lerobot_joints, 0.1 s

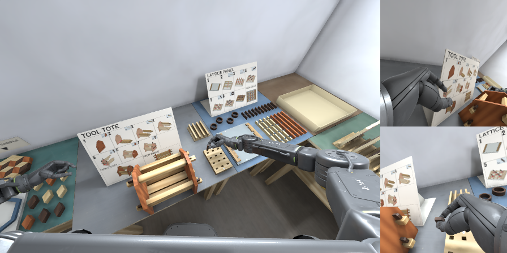R joints 55 41 -98 71 -5 25 133, 511 -93 108, -28 79 -54, 95 29 -7, 0, tips 13 31 104, 14 46 105, 5 37 54, -8 33 49, -17 32 45. L joints -24 82 -29 66 16 70 125, 331 484 200, 7 -94 -32, -99 -11 9, 8, tips 12 -25 105, 13 -53 105, 5 -36 62, -8 -33 56, -18 -33 50. Torso joints 923. Base. Camera 129 3 738, 63 1 -78, 2 -100 0
{"right_j1.pos": 54.9, "right_j2.pos": 40.6, "right_j3.pos": -98.5, "right_j4.pos": 70.8, "right_j5.pos": -5.2, "right_j6.pos": 25.3, "right_j7.pos": 133.4, "right_grip.pos": 0, "right_thumb_x.pos": 12.6, "right_thumb_y.pos": 31.2, "right_thumb_z.pos": 104.3, "right_index_x.pos": 14.2, "right_index_y.pos": 45.9, "right_index_z.pos": 105.4, "right_middle_x.pos": 5.5, "right_middle_y.pos": 36.5, "right_middle_z.pos": 54.1, "right_ring_x.pos": -7.8, "right_ring_y.pos": 33.3, "right_ring_z.pos": 48.6, "right_little_x.pos": -16.7, "right_little_y.pos": 31.8, "right_little_z.pos": 45.4, "left_j1.pos": -23.7, "left_j2.pos": 82.4, "left_j3.pos": -28.7, "left_j4.pos": 65.6, "left_j5.pos": 15.5, "left_j6.pos": 69.6, "left_j7.pos": 124.6, "left_grip.pos": 9, "left_thumb_x.pos": 12.4, "left_thumb_y.pos": -24.7, "left_thumb_z.pos": 104.5, "left_index_x.pos": 12.7, "left_index_y.pos": -53.4, "left_index_z.pos": 105.2, "left_middle_x.pos": 5.0, "left_middle_y.pos": -36.3, "left_middle_z.pos": 62.3, "left_ring_x.pos": -8.3, "left_ring_y.pos": -33.4, "left_ring_z.pos": 55.7, "left_little_x.pos": -17.9, "left_little_y.pos": -32.8, "left_little_z.pos": 50.3, "t1.pos": 922.9, "forward.pos": 0.0, "left.pos": 0.0, "turn_left.pos": 0.0}

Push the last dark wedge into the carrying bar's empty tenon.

{"right_j1.pos": 70.3, "right_j2.pos": 46.0, "right_j3.pos": -111.8, "right_j4.pos": 88.6, "right_j5.pos": -7.1, "right_j6.pos": 15.6, "right_j7.pos": 147.1, "right_grip.pos": 1, "right_thumb_x.pos": 13.6, "right_thumb_y.pos": 40.8, "right_thumb_z.pos": 100.8, "right_index_x.pos": 15.6, "right_index_y.pos": 36.2, "right_index_z.pos": 101.5, "right_middle_x.pos": 5.4, "right_middle_y.pos": 36.5, "right_middle_z.pos": 53.9, "right_ring_x.pos": -8.0, "right_ring_y.pos": 33.5, "right_ring_z.pos": 49.0, "right_little_x.pos": -16.2, "right_little_y.pos": 31.7, "right_little_z.pos": 45.7, "left_j1.pos": -23.7, "left_j2.pos": 82.4, "left_j3.pos": -28.7, "left_j4.pos": 65.6, "left_j5.pos": 15.5, "left_j6.pos": 69.6, "left_j7.pos": 124.6, "left_grip.pos": 9, "left_thumb_x.pos": 12.0, "left_thumb_y.pos": -24.7, "left_thumb_z.pos": 104.0, "left_index_x.pos": 12.6, "left_index_y.pos": -53.3, "left_index_z.pos": 104.8, "left_middle_x.pos": 5.0, "left_middle_y.pos": -36.3, "left_middle_z.pos": 62.3, "left_ring_x.pos": -8.3, "left_ring_y.pos": -33.4, "left_ring_z.pos": 55.0, "left_little_x.pos": -17.7, "left_little_y.pos": -32.8, "left_little_z.pos": 50.4, "t1.pos": 922.9, "forward.pos": 0.0, "left.pos": 0.1, "turn_left.pos": 0.0}
